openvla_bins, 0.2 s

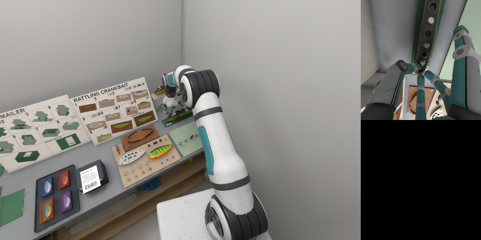R -55 -50 1018, 0 65 76, -27 73 -63, 16, tips 0 -16 146, 98 -32 141, 10 13 146, -10 13 146, -97 -31 141. Base. Camera 814, 0 -65 -76

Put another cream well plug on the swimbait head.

129 122 116 128 134 135 28 128 128 128 131 127 125 128 128 128 128 128 128 123 126 124 128 128 128
